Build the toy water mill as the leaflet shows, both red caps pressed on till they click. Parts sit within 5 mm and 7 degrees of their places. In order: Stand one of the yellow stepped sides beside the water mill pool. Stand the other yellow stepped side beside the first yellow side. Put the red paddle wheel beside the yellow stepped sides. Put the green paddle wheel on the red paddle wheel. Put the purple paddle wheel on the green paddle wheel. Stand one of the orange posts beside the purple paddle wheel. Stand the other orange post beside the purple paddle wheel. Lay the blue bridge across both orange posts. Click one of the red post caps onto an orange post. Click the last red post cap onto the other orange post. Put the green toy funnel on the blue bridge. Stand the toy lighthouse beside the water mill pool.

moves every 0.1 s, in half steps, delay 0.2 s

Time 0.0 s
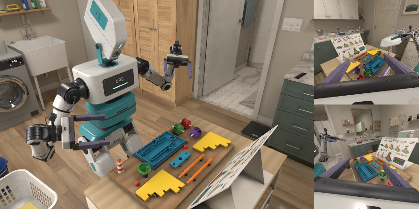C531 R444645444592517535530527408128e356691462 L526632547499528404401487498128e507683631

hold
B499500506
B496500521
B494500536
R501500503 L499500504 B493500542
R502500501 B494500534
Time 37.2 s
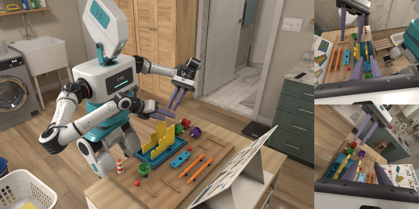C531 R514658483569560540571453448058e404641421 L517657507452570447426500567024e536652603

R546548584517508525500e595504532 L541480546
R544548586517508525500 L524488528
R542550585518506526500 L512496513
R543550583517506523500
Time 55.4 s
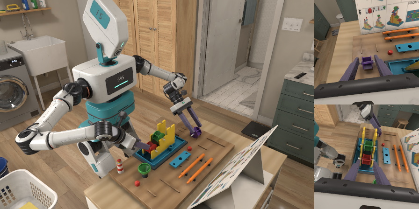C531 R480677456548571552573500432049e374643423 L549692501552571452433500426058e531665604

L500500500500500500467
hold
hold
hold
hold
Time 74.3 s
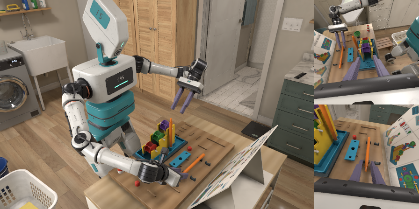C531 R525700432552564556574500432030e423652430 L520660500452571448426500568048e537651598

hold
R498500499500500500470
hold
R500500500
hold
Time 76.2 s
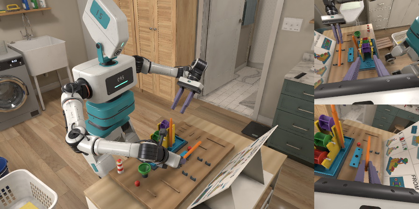C531 R522678437548570553581488442013e418640425 L520660500452571448426500568048e537651598

R477408536473476493500
R476414538471476492500
R474420537473476493500
R474426537472476494500
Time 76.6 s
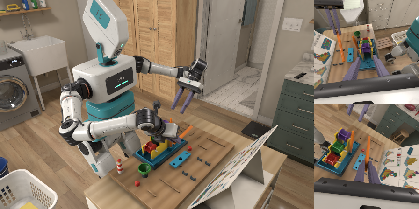C531 R517658445543578545588473462013e417629424 L520660500452571448426500568048e537651598

R476434538470476494500
R476442538470478494500
R473450539470478494500
R473456539470478494500
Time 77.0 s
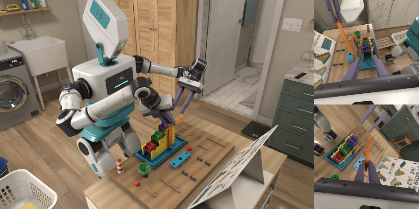C531 R511642453541585534591462485013e418619425 L520660500452571448426500568048e537651597

R474462537470478494500
R474468537470478494500
R475476536470478494500
R477482536470478494500
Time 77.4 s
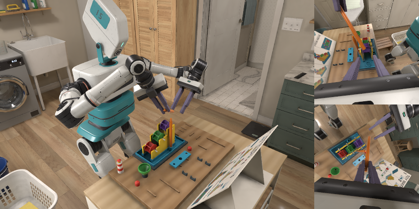C531 R505632462540589521590457510013e418612427 L520660500452571448426500568048e537651597

R478490537470478494500
R478496537470478496500
R479502535470480496500
R481508536470480496500
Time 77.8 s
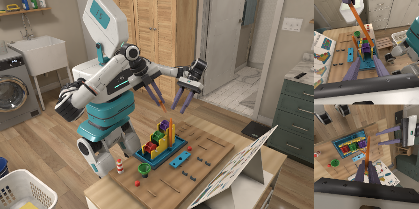C531 R500629470543590506584458535013e419607429 L520660500452571448426500568048e537651597

R482516534469480497500
R484520533469480497500e510476514
R487526531469480497500e514480515
R489530530469480497500
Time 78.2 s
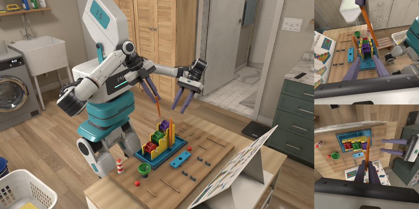C531 R496632477546588491576467556013e421602431 L520660500452571448426500568048e537651597

R494536530469480497500
R497540527468480499500
R499546525468480499500
R503548522470482500500
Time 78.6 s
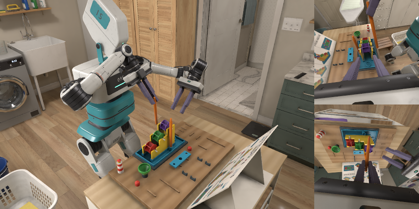C531 R494639484550584477565481574013e427600435 L520660500452571448426500568048e537651597

R505546517477486500500
R504540512485490501500
R502528505491494501500
R499516502
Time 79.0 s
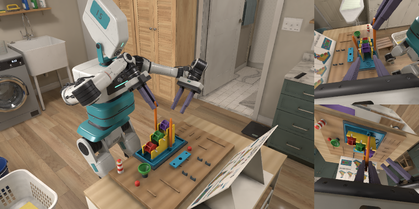C531 R495649488553578467555497583013e434600440 L520660500452571448426500568048e537651597

hold
R500502500
hold
hold
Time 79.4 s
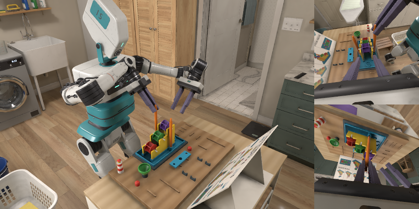C531 R495652489554577466554500584013e435600440 L520660500452571448426500568048e537651597

hold
R500502500
R500504500501500498500
R503508499
R503510499
R500510500
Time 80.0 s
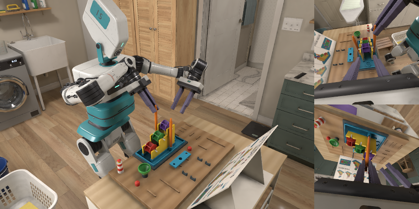C531 R495653489554577466554499584013e435601440 L520660500452571448426500568048e537651597

R499510502
R500514500
R500516500
R500516500
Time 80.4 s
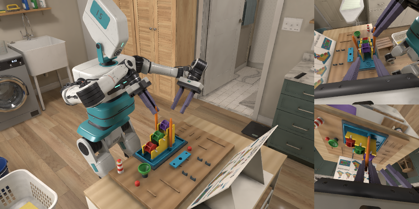C531 R495655489554577466554499584013e436602440 L520660500452571448426500568048e537651597

R500512500
R500508500
R500504500
R500502500
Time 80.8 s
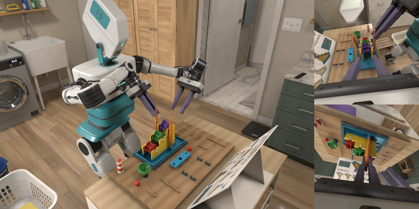C531 R495658489554577466554499584013e437603440 L520660500452571448426500568048e537651597

hold
hold
R500502500
R500506500
R500510500
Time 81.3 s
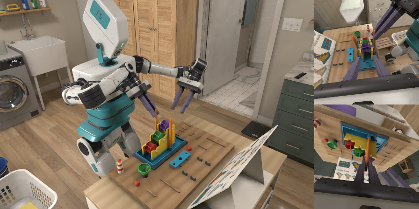C531 R495659489554577466554499584013e437604440 L520660500452571448426500568048e537651597

R500510500
R500508500
R500506500498500499513
hold
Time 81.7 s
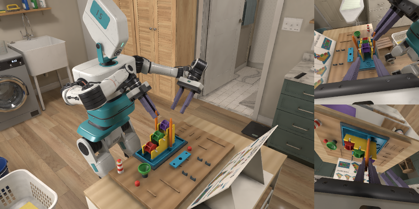C531 R495661488554577466554499584013e437605440 L520660500452571448426500568048e537651597

R502502501500500500500
hold
R500500500
hold
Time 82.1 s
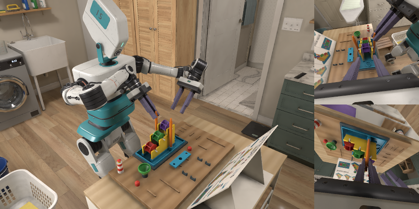C531 R495661489554577466554499584027e438605440 L520660500452571448426500568048e537651597

hold
R497496501 L507506498
R495488502 L517514493500500500514
R489476507 L533528480
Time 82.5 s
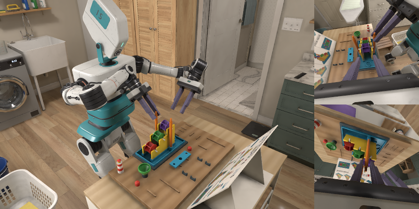C531 R495661489555576466554499584026e437605440 L521660500452571448426500568048e537651597

R487462508e485460507 L543540462
R494444498e467444503 L542548441
R503430480e458456493 L529552423
R508426458 L513552411
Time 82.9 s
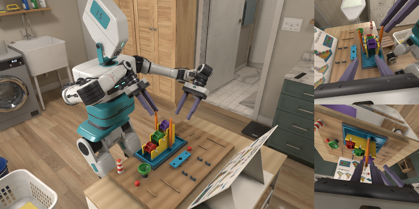C531 R493652489555576466554499584026e434597441 L529668492451571448427499568062e536652590

R508428437 L497552406
R497440420 L487554406
R483450409 L480554408
R472460405 L479548421
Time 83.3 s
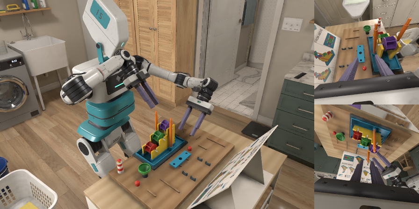C531 R494637477554577466554499584026e421595434 L529680472451571449427499568062e533653573

R467466403 L480540438
R461470406 L487526459
R460472409 L495512479
R465476426
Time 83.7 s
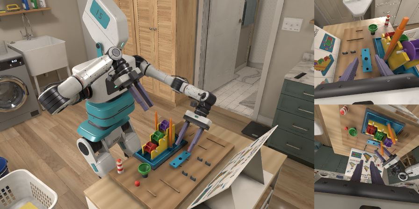C531 R486629456555577466553499585026e402602426 L525689458452571449427499568062e527653561

R473482444e449514495
R484490467 L500500500
R492496487
L500500500
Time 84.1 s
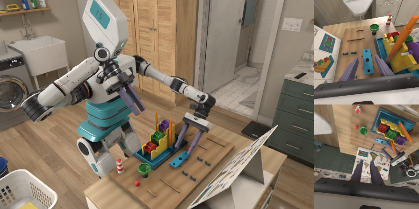C531 R480625443555577466553499585026e390606424 L525689457452571448426500568062e527654560

hold
hold
L498506499
L497512497
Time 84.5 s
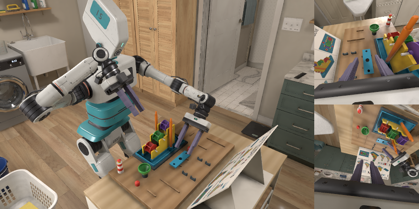C531 R480625443555576466554499584026e390606424 L525689457452571448426500568062e527654560

L492524493
L491534490
L489536488498500499500
L489534490
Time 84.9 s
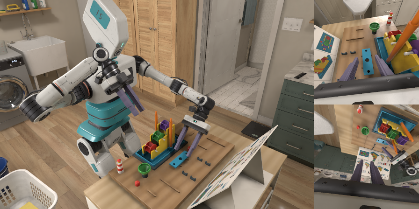C531 R480625443555576466554499584026e390606424 L523694456452571448426500568062e526656559

L492530493
L496520494
L497510497
L498504499
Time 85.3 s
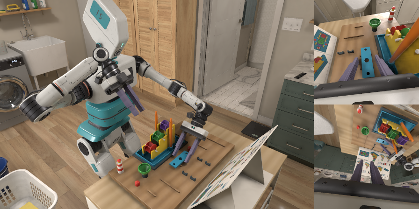C531 R480625443555576466554499584026e390606424 L522700454452571448426500568062e524659558

hold
L500500500500500500467
hold
hold
hold
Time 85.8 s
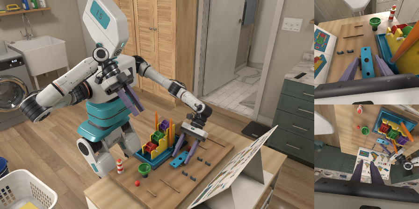C531 R480625443555576466554499584026e390606424 L521701454452571448426500568062e524659558

hold
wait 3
R499504497503502499500 L500496500
R497508497507506498516 L500488500500498500500
R494518494511512498500 L503474499500496500500
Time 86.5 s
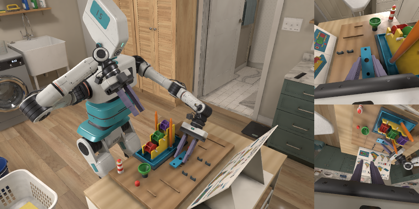C531 R480625443555576466554499584026e389606424 L521701454452571448426500568039e524659558

R490528492518518496500 L506458500500492500500
R489536490523524495500 L510440501500484500500
R487538489525526496500 L515426501500474500500
R489538490525528494500 L515418501499468502500
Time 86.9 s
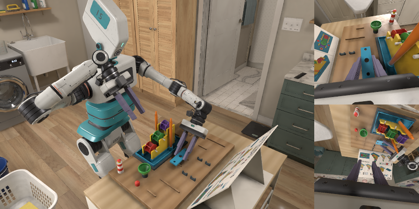C531 R478630441553579469563489577042e387609423 L522694454455571445423500564039e527656561

R489540490525528494500 L514418503499464502500
R489540490525526494500 L513422505499462502500e517482529
R488538492525526494500 L510428508499462502500e514480520
R488538492525528494500 L507432509500462500500
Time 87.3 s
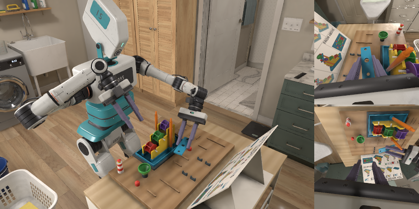C531 R476639439550582473576472559042e382614422 L525676454470571436409500542039e532652569

R490538492527528495500 L504438512500462500500
R492536493527526495500 L501444515500462500500
R493536491525526494500 L498450518499462502500
R493534491525526494500 L491454518499462502500
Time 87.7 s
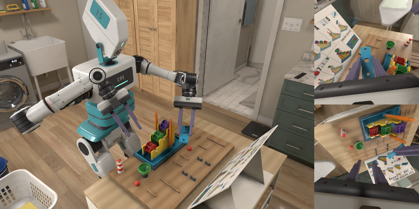C531 R474647437549585480585459534042e376619422 L527661457491570430401501514039e534646572

R492534493525526494500 L488460521502462501500
R494534494525528494500 L483464524502462501500
R494534492525528494500 L481470525500462500500
R494534492525526494500 L475476527500462500500
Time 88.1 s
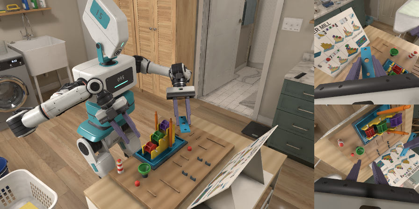C531 R472655435549586487587451508042e371623423 L525652461511570430401500485039e535640572

R494532492525526494500 L470480530502462501500
R497530490527528495500 L465486534502462501500
R497530490527528495500 L459492537500462500500
R497530490525526494500 L455496537499462502500e484460462
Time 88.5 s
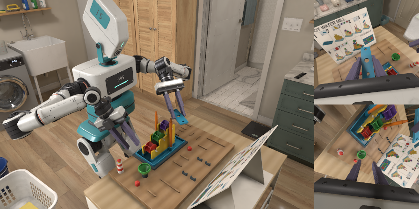C531 R471662433551586493583449480042e365626425 L519646468531570436410500457039e534634566

R499530491525526494500 L451502538501462503500e480442461
R499530491525526494500 L452510534502468501500e479442465
R500528489525526494500 L461516526502474501500e477452469
R498528489525528494500 L477518517502484501500e485470482
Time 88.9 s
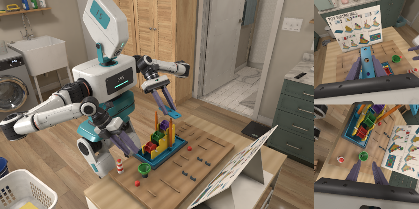C531 R471669431554584500574452453042e361628426 L509646476547570447425500433039e529624558

R500528489526528492500 L488516509501492503500e494486494
R500528487525528494500 Le499488502
R500526487525526494500 L497502501
R501526485525526494500
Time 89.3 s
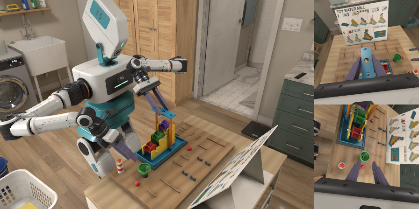C531 R471675429558581505560461430042e356630428 L504650479553571453433500426039e528619556

R501526485525528494500 Le499494502
R501526485525528494500
R500524483525526494500
R500524481525526494500
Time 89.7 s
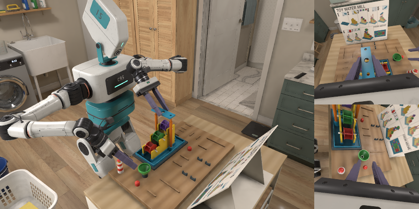C531 R471681426563577508542475413042e353631430 L504650479552571453433500426039e528618556

R500526483525528494500
R502522484523524495500
R501518485518520496500
R501512490512514496500
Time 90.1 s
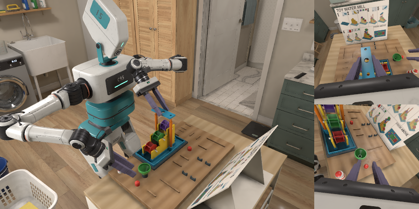C531 R471687422568573509522492403042e352631431 L504650479552571453433500426039e528618556

R499506496507508498500
hold
hold
L500502500501500498500e499490502
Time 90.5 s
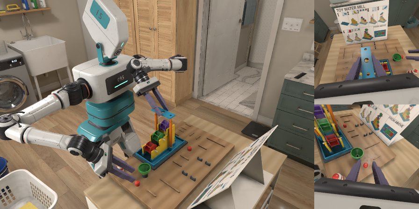C531 R471689420570571509513500401042e351631431 L504650480552571453433500426039e528618556

R500500500 Le501486504
L502504501e502488507
L504508501500502500500e502484511
L504510501e502484511
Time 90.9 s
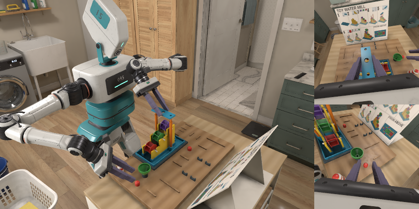C531 R471689420570571509513500401042e351631431 L504650480553571453433501426039e528616557

L502510501e500488506
L500512500e499490504
L498514499e499490504
L500516500e499490504
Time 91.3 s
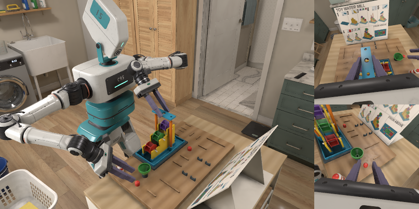C531 R471689420570571509513500401042e351631431 L505652480553570452432501426039e528613559

L500516500e499494502
L500514500e499494502
L500510500
L500504500
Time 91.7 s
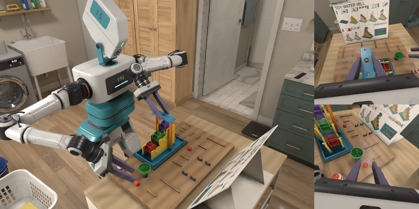C531 R471689420570571509513500401042e351631431 L505656480553570452432501426039e528611559

hold
L500502500501500498500
hold
hold
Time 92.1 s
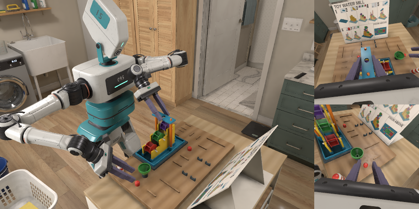C531 R471689420570571509513500401042e351631431 L505657480553570452432501426039e528611559

L502502501
R502502501 L502502501500500500513
R502506501
R504512499 L500500500
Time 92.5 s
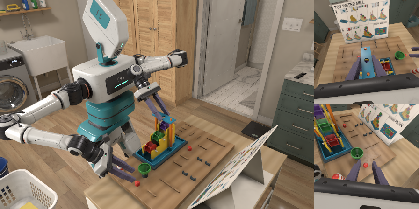C531 R471689420570571509513499401042e351631431 L505657480553570452432501426039e528611559

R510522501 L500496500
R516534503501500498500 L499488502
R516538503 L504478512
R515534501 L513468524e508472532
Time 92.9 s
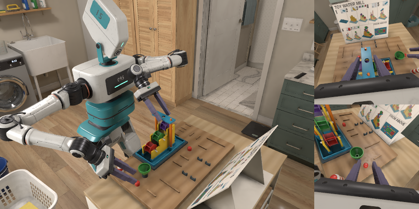C531 R473694420570570509513500401042e354632430 L505656480553570453432501426052e528610559

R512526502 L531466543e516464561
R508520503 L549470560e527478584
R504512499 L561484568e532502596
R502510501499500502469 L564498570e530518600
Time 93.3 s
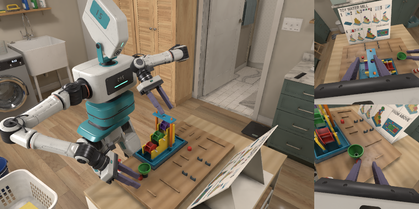C531 R476699421571570509513500401042e356633428 L511649489553570452432501427052e531605572

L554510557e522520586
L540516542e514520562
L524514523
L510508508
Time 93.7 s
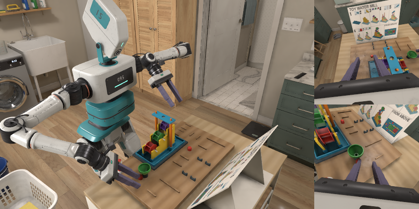C531 R476699421571570510514500401033e357633428 L523650502553570452432501427052e537609591

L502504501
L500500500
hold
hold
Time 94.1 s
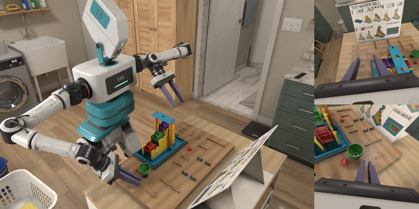C531 R476701421570570509513500401011e357633428 L524651503553570452432501426052e537610592

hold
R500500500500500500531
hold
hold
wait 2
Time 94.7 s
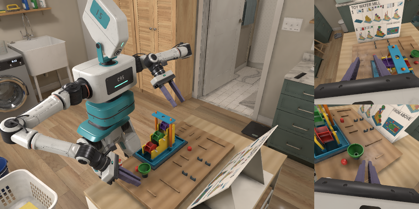C531 R476701421570570509513499401027e357633428 L524651503553570452432501426052e537610592

hold
R498498499
R494494498
R488484504
R479472512
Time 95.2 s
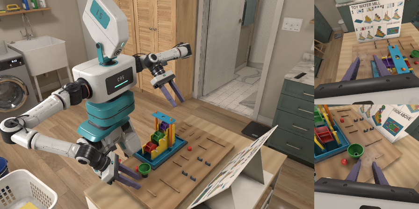C531 R476700421570570509513500401042e356633428 L524651503553570452432501426052e537610592

R476464532502500501500
R478460556
R485464571
R492474576
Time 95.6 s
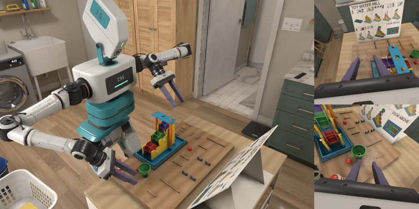C531 R471694426570571509513500401042e350631432 L524651503553570452432501426052e537610592

R497486563
R499496538
R500500517
R500500506
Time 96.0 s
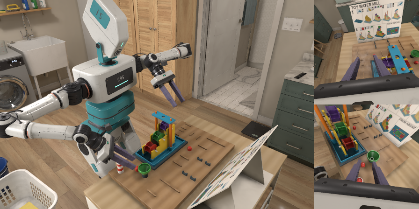C531 R469689440570571509513500401042e348630434 L524651503553570452432501426052e537610592

hold
hold
hold
R502506501
R506512500
